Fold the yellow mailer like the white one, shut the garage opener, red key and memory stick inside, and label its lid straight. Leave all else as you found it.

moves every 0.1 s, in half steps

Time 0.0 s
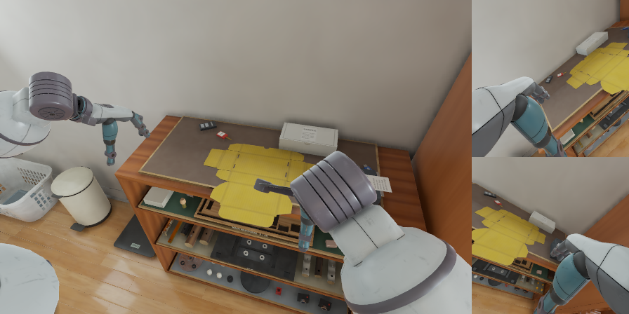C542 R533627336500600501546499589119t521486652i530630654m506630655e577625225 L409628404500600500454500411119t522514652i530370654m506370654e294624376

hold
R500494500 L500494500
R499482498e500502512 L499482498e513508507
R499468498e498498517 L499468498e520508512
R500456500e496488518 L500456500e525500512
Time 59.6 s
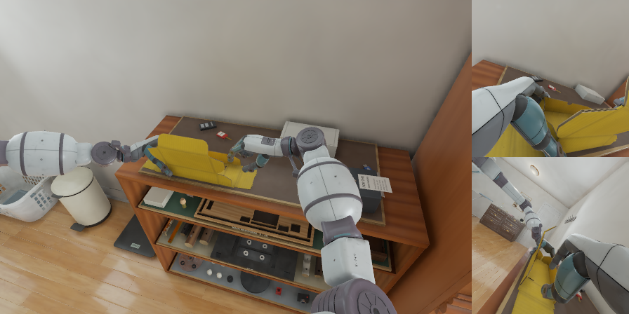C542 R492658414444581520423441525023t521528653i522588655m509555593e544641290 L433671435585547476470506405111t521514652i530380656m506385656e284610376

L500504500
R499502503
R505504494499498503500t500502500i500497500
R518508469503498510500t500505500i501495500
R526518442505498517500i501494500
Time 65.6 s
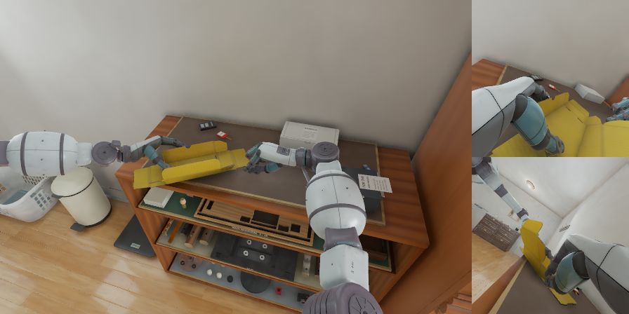C542 R500663413434572522431430521000t520548653i527563655m509554588e541647290 L433671435585547476470506405090t522496654i529384655m506386655e284610376

Lm500502500
Lt500503500m500497500
hold
Li500499500
Ri500503501 Lt500501500
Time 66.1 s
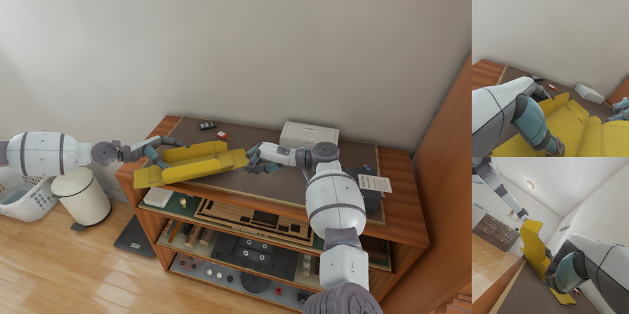C542 R500663413434572522431430521000t520548653i527563655m509554587e541647290 L433671435585547476470506405095t521499654i529384655m506383655e284610376

hold
Rt501503499
Ri500500499m500500499 Lt500498500i500501500
R496494501t501509496i501492496 Lt500497500i500502500m500501500
R483470507500496492500t502512496i502490496m500500496 Lt500497500
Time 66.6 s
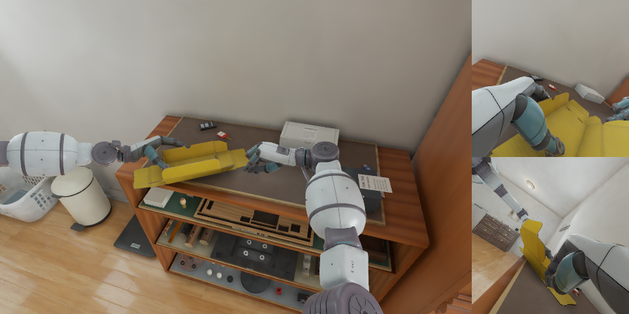C542 R500663414434572522431431521000t520549652i527562654m509554586e541647290 L433671435585547476470506405093t521498654i529385655m506384655e284610376

R467446515498494486500t500505498i500500499 Lt500497500m500505500
R450428522498492480500t500502500i499504501m500500496e501450537 Lt500499500
R441432527497490476500t500502499m500501498e495444545 Lt500502500i500499500m500499500
R440444529497490471500t501502499m500501500e490442554 Lt500501500m500501500
R439468527497488470500t501502499i500503500m500500502e482448556 Lt500503500m500496500
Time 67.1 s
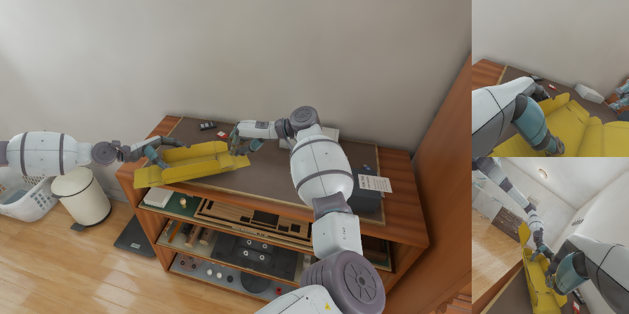C542 R487648420449585515416447516000t519548652i527563655m509555582e540635301 L433671435585547476470506405092t521498654i529384655m506386655e284610376

R438482528496488468500e475450560
R432490530496486468500m500500502e467452563
R428492531496486466500 Lt500501500
R429498529496486466500
R433500527496488466500
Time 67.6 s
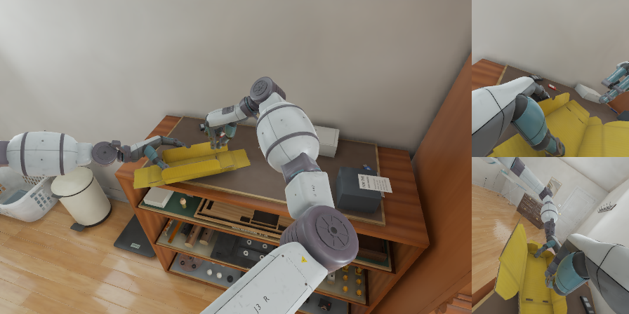C542 R470647427476597506403475506000t519548652i527563655m509555585e531622318 L433671435585547476470506405096t521500654i529384655m506383655e284610376

R437508526496488468500 Lt500499500
R433520527497488470500e445462559 Lt500498500i500501500
R431538528497488471500
R445560524497492478500
R465578515497496484500 Lt500498500m500505500
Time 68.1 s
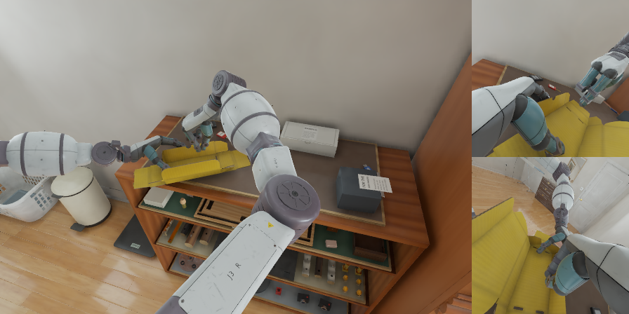C542 R455657433499600501400499498000t519548652i527563655m509555585e517616332 L432671435585547476470506405093t522498654i529385655m506384655e284610376

R487578506500498492500 Lt500499500
R498566501i500504500e495526497 Lt500502500i500499500m500499500
R501550497e503518495
R499534498
hold
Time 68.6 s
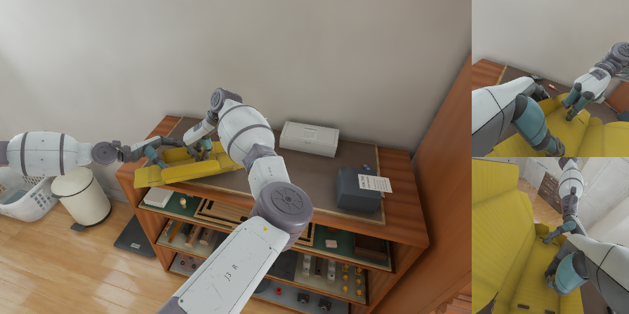C542 R455671434502600501400502497000t519548652i527563655m509555585e514622333 L433671435585547476470506405095t521500654i529384655m506384655e284610376

R500504500
Lt500502500i500499500m500499500
R500500500
hold
hold
hold
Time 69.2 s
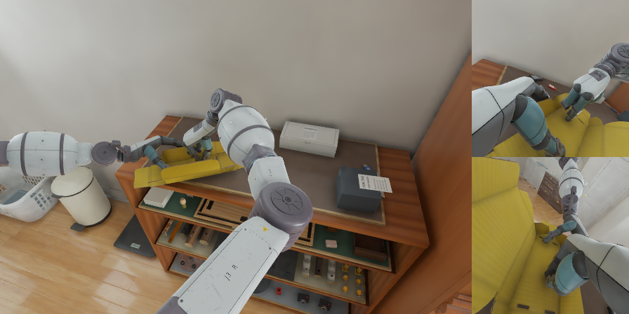C542 R454671434501600501400502497000t519548652i527563655m509555585e514622333 L433671435585547476470506405098t521502654i529383655m506383655e284610376

hold
R501498497503500501500
hold
hold
hold
hold
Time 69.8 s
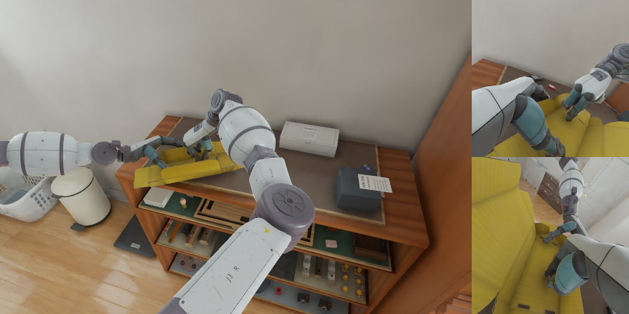C542 R455671434501600502400501497000t519548652i527563655m509555585e515623332 L433671435585547476470506405098t521502654i529383655m506383655e284610376

R500506500
R500512500
R500514500
R500514500
R500518500t502514495i502492496m500500501
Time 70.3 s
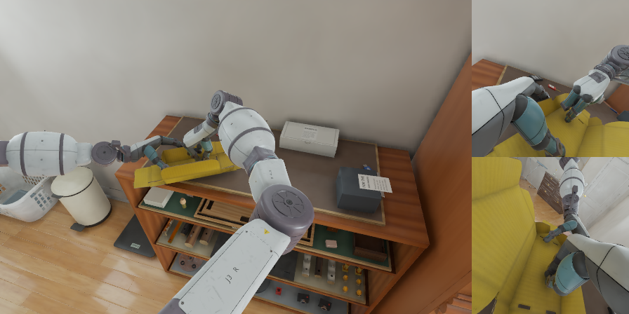C542 R454672434501600502400501497000t519547652i527562654m509555585e515623332 L433671435585547476470506405098t521502654i529383655m506383655e284610376

Rt504526490i504480490m500500499 Li501500500
Rt505533486i504474485m500500497
R501518502i505475486
Rt508531487m500500496
Rt509530488
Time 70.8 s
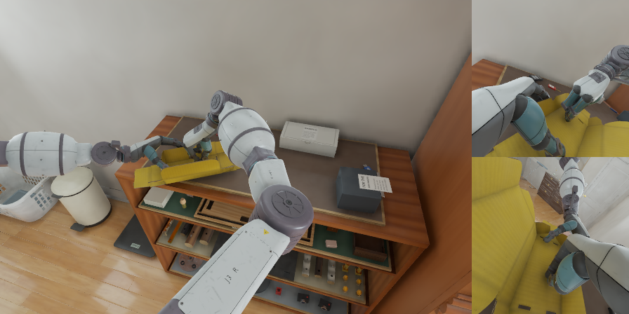C542 R454672433501600502400501497000t516552651i526561653m509555581e514624332 L433671435585547476470506405099t521502654i530382655m506383655e284610376

Rt509531488i506474487m500501497 L501498504t500503500i500498500m500496500
R501520502i506473486 L499482509t500506500i500493500m500493500
R501522502t509531487 L494462514t500509499i500490500m500490500
Rt509528488i506475488m500501498 L483444514t500510497i500490498m500489499
R501520502t507520492i504482492m500501497 L473436506t500511496i500491496m500489497
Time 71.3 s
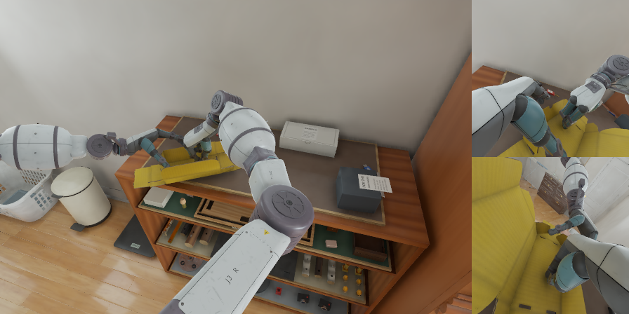C542 R455672433501600502400501497000t515552652i526561654m509556578e514624332 L431662436585547476470506405119t521513652i530372654m506371654e282605375

Rt506513495i503490496m500501497 L465448494500494500500t500511495i500490495m500489496
Rt505505498i502497499m500501497 L462468485500486500500t500511494i500487493m500489494e481404485
Rt504500499i502504501m500500499e499508498 L456486474500478500500t500512493i500485491m500489493e484402482
Rm500499503e501506497 L447502466501472502500t496511493i500490493m500489492e483416478
Rm500498507 L441514460499468503500t496511493i500486489m500489491e480434475
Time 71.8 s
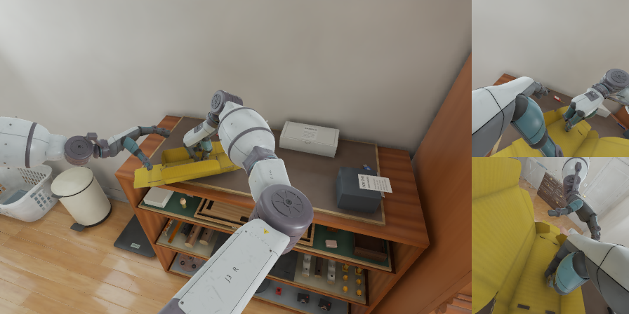C542 R454672434500600502400500497000t517549651i528562654m509556577e514623333 L419656431588547492487506401119t519530643i530358646m506353644e276584371

Rt502501499m500498507 L441514458498466501500t498510491i500488489m500489490e480452475
Rm500499506 L441516458498464501500t503511489i500488489m500489490e473470475
Ri500504502 L443516457499464503500t503509491i500490490m500491492e471492475
R502520499m500500502 L447514458501468502500m500495495e479494481
L449518459500472500500e488494487
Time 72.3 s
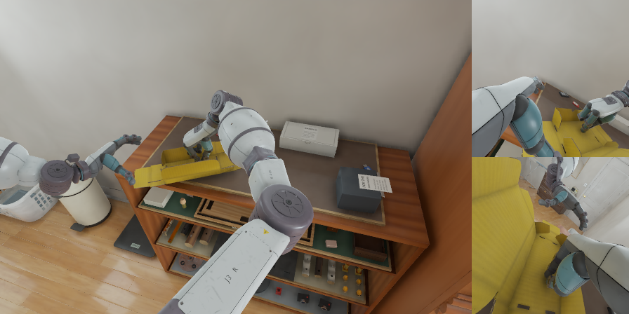C542 R454672434500600502400501497000t517548651i528561654m509555584e514624333 L403659421587547519518506402119t521544631i530341631m506340632e269577364

Rm500500501 L467510475502480499500
L486510490
Ri501506501 L498504501
L501502504498500501500
R501522497 L501502502
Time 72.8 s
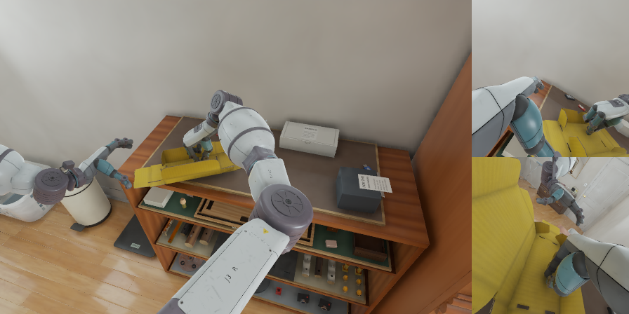C542 R454672434500600502400500497000t518548651i528562654m509555585e514623333 L400660418585547524524506403119t521544630i530340631m506340631e268577363

Rt502501500i500505502 L503502501
L516510505
L537524511498502501500e552494538
L555540514
L564544518498502501500
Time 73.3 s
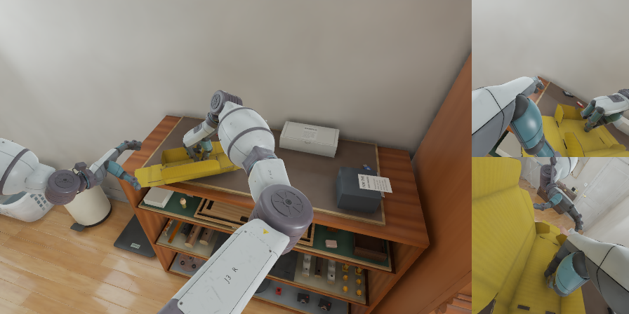C542 R454672434500600502400501497000t518548651i528562654m509555585e514623332 L408665420585547523523505403119t521544630i530340631m506340631e277576370

L564546518
L560536517e582508548
L555528514e596474545
L548516514e593464536
L544510513502502499500e575472527
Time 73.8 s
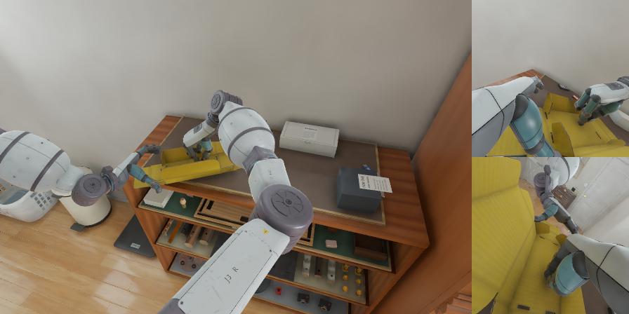C542 R454672434500600502400500497000t518548651i528561654m509555585e514623333 L422672423586547522523505403119t521544630i530340631m506340631e299575381

L537508511e554486519
R503520501 L526502511e537492511
L512504505e516498505
Le504498501
R502522499
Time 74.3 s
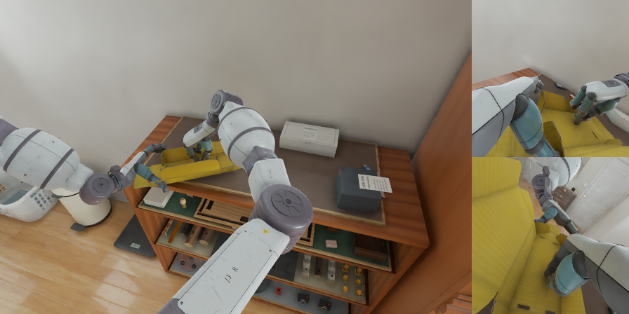C542 R454672434500600502400500497000t518548651i528562654m509555585e514623333 L427672424586546522522506403119t521544630i530340631m506340631e307573384

hold
L501502504t501496503i500504504m500504504
Lt501493507i500507507m500507507
Lt500490510i500510510m500510510
Lt500489509i500511510m500511510
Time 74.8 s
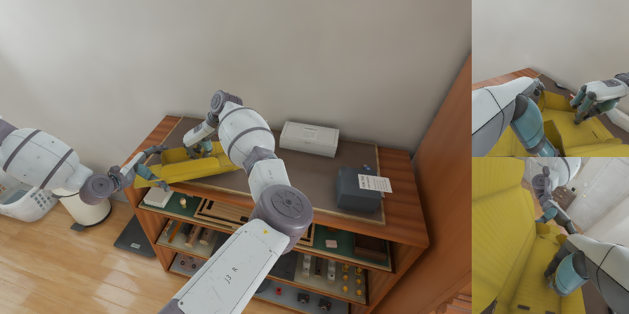C542 R454672434500600502400500497000t518548651i528561654m509555585e514623333 L426673424586546522522505403119t521538637i530348639m506348640e307574384

L501502504500500500500t500490507i500512509m500511509
Lt501499500i500509506m500511508
Lt500503496i500501499m500511507
Lm500511507
Lm500512505
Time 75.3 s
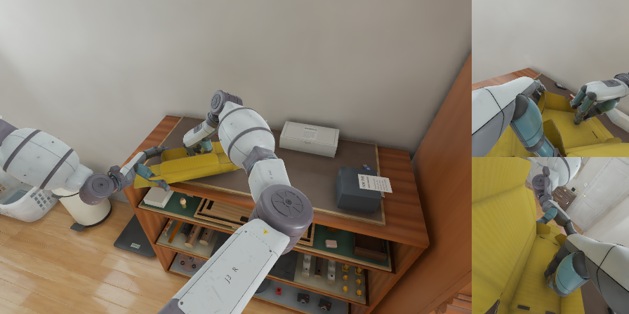C542 R454672434500600502400500497000t518548651i528561654m509555585e514623333 L426673424586546522522506403119t521538636i530354642m506365652e307574384

Lm500512503
Li500498499m500511501
hold
Lm500506500
Lt501496503i500502501m500502501
Lt501491506i500506503m500504501
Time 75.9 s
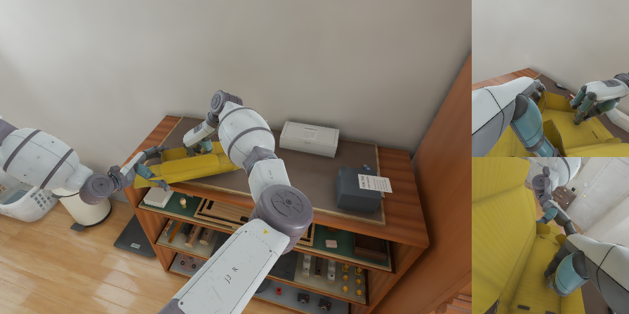C542 R454672434500600502400500497000t518548651i528561654m509555585e514623333 L426673424586546522522506403119t521538636i530352641m506377654e307574384

Lt501485509i500511505m500507501
Lt500486508m500508501
L504502505i500508503m500510500
L504500505t499491503i500509505m500514499
L501500504t500492503i500509505m500514499
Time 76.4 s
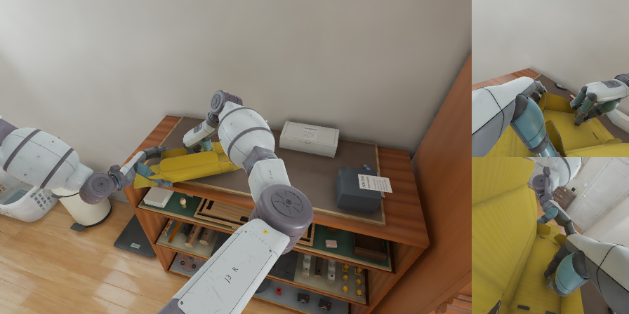C542 R454672434500600502400500497000t518548651i528561654m509555585e514623333 L426672425586546522522506403119t520522646i530365647m505382655e307573384

L501498504i500508505
Rt501501499 L501498504t500493502i500507503m501513499
L501498504t500493502i500506503m501513499
L501498504500500500500t500487505i500511505m501518499
Rt501502500 L501498504
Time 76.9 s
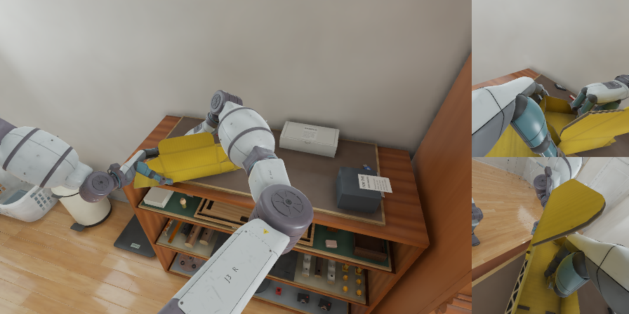C542 R454672434500600502400500497000t518547651i528561654m509555585e514623333 L426672426586546522521506402111t520514649i530377654m505388655e306573383

Li500508503
L501500504t501488503i500505502m501516499
Lm501518498
R502520499 Lt501489502i500503501
R503498501 Li500507501m501517498
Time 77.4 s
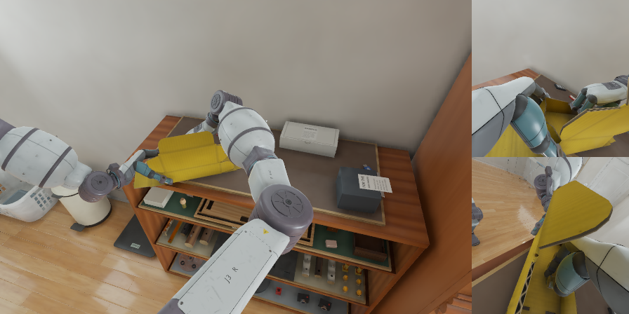C542 R454672434500600502400500497000t518548651i528561654m509555585e514623333 L426671426586546521521506402109t520514651i530379656m505389656e305573383

R503464501498500501500 Lt500487503i500509502
R504430501
R510410499t503514496i502487495e509454503
R525422494498506507500t501492501i498502500m500499508e520466491
R546444494495514518500t501494502e532490475
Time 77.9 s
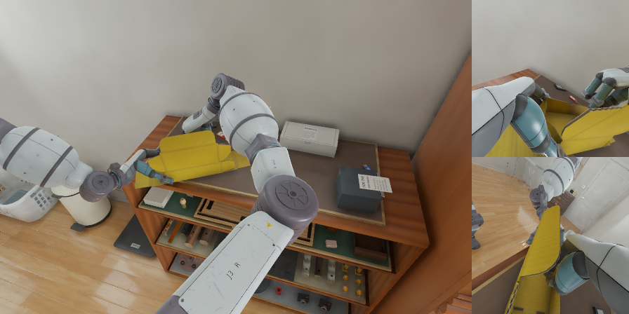C542 R457655433499600501400499499000t519551651i530564655m509554587e517616333 L426671426586546522522506403109t521515651i530381657m506390656e306573383

R565466492494520527500 L506502505499504503500e491502499
R577476491493522532500t501498501i499501501 L511500513497514503500e475516493
R579478490493522532500t501501500 L510500518499520503500e455532489
R576478489493520530500i500498500 L507502521498524501500i499509502e448544487
R571482486494520529500t500502500i499498499 L507502521500526500500e452542488
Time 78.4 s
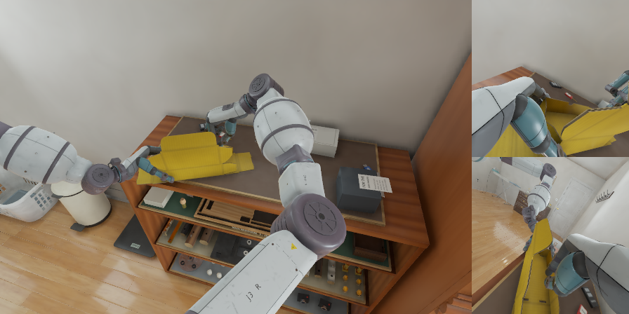C542 R474647430473596498405474517000t520545652i527568656m509554593e527620322 L429671429588547511510505401109t521515651i530381657m506390656e298578381

R569492478495518531500 L507500521500526500500
R564512463499514532500t500502501i499499500 L509502520500524500500
R557532447504506534500t501502501 L510502520498524501500
R549548436509500537500t501503501 L510502520498526501500
R545554431511498536500t501504500i500498499 L509500520499526498500
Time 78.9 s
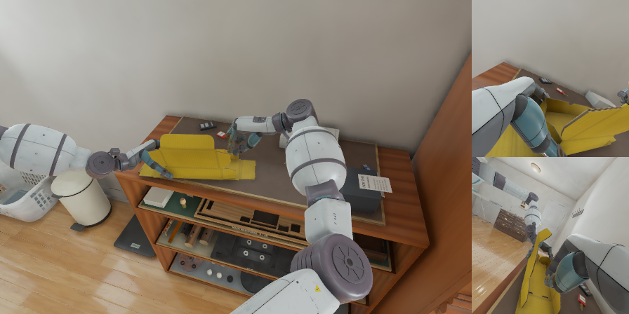C542 R488650420446584504419447525000t521548653i525566656m509554593e537634306 L431671433588547491487505401109t521515651i529382657m506390656e291588380

R537552438508500531500t502513496i502485495m500500498e524564430 L507502521499522498500
R527540452506498525500t503525490i504473489m500499496e515546447 L505502517499518498500
R522532462504498520500t502517493i503481493e508536464 L509502514500518500500
R513522475504498513500t500502499i500499500m500500496e503524476 L502502512
R505512490t500500499i499504501m500500496 L498502507
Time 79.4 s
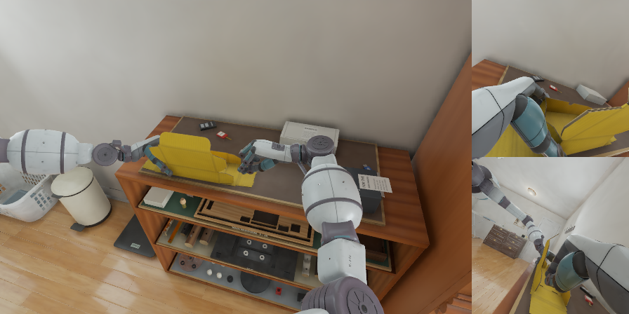C542 R495659408430571509431430520000t520548653i526562654m509553589e540646292 L433671437585547477471506404109t522516651i529382657m506390656e285607377

Ri500504501m500501498 Li501507501m500515498
Rt501503499i501502500m500501501
Rt501504499i501500500
Li500503501
hold
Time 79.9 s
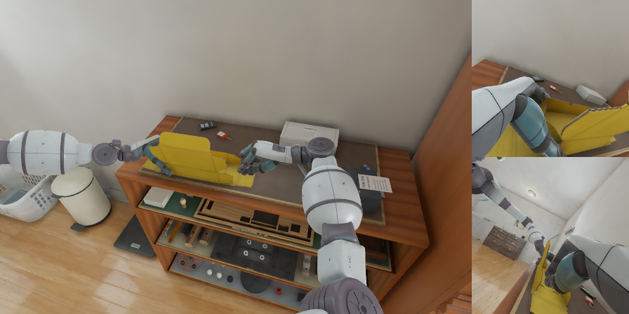C542 R495659408430571509432430520000t520547653i527563655m509554588e540646292 L433671437585547477471506404108t521515651i530384657m506390656e284609376

Rm500500501 L499500496
R501500497 Li499508501
hold
Ri500501500
Rt501503499 Li500503501
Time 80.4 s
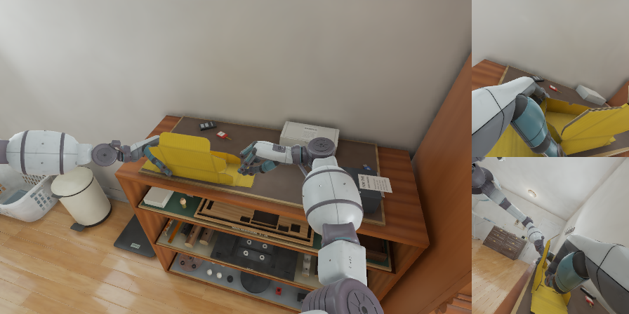C542 R495659408430571509432430520000t520547653i527563655m509554589e540646292 L432671436586546477471506404107t521515651i529385657m506390656e284608376

L500500500
Ri500502500
Rt500504499 Li500508501
R499504498 Lt498483503i500511502m501516498
R492518482m500500499 Lt498480504i500512502m501518498
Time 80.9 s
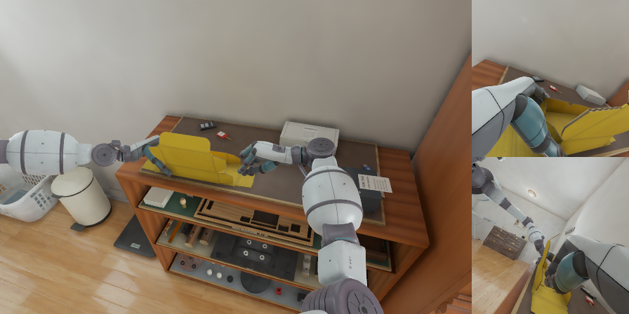C542 R495660407430571509432430520000t520547653i527562654m509554589e540646292 L432671436586546477471506404108t522515651i530383657m506390656e284607377

R482532464500498500500
R468540466500496500500t501503499 Lt498480504i500512502
R458536486
R456528512498498501500
R464518526e483504526
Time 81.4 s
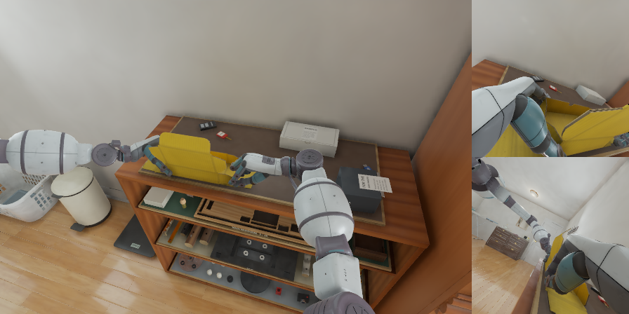C542 R486668404430571507431430519000t520546653i527562654m509554588e540652288 L433671436586546477471506404108t521516650i530383657m506391656e285607377

R479508521t500504499
R494502508
hold
Rt500503499i500503501
hold
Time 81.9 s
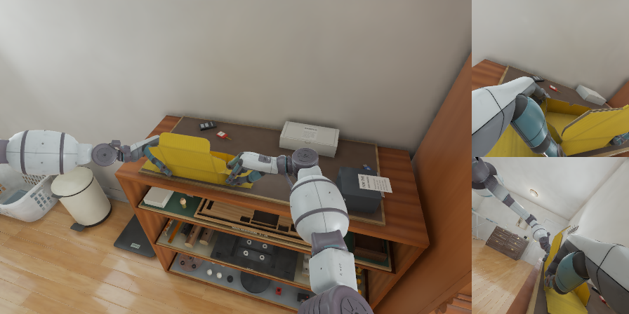C542 R484669405430571507431430519000t520547653i527563655m509554588e538651290 L432671436586546477471506404108t521516650i530383657m506391656e285607376

R501500502
R502500506t500503499i500501500m500500499
R504500511t500503499m500500498
R502500514
R502500512
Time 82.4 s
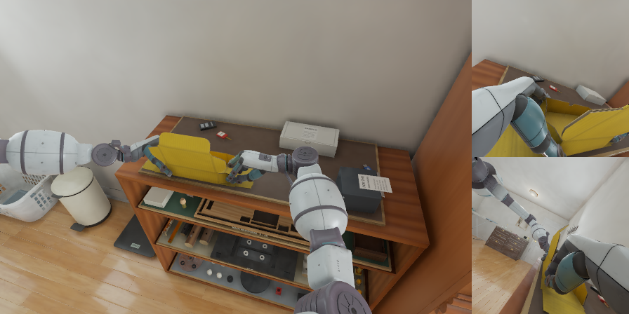C542 R485669408430571507431430519000t520547653i527563655m509554586e537651292 L432671436586546477471506404108t521516650i530383657m506391656e285607377

R502500512
R502500512
R502500512
R500500513t501510497i500495498
R500500513t502516495i501489495m500500498
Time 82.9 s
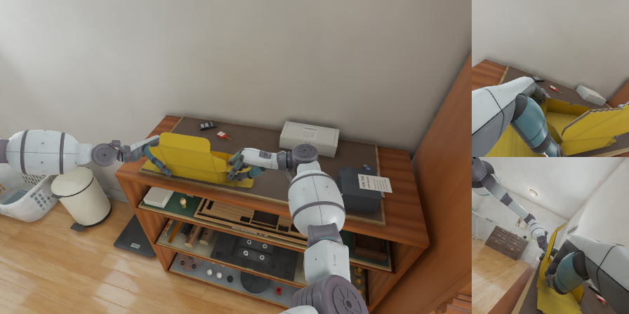C542 R485669411430571507431430519000t520548653i527561654m509554586e536651296 L432671436586546477472506404108t521516650i530383657m506391656e285607377

R500500513t503521493i502485493m500500496
R500500513t503522493i502485493
Rt504521493i501486494m500500497
Rt504528489i500476488m500501498
Rt505519493i496483492
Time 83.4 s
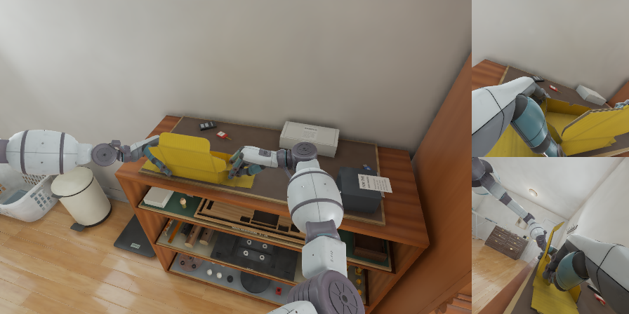C542 R485669413430571507431430519000t515558650i530556653m509555581e534650298 L432671436586546477471506404108t521516650i530383657m506391656e285607377

Rt505509496i497491495m500501497
Rt508502500i501497499m500500497
Rt507495502i500504502m500501497
Rm500500501
Rt505495501i499503501m500499504
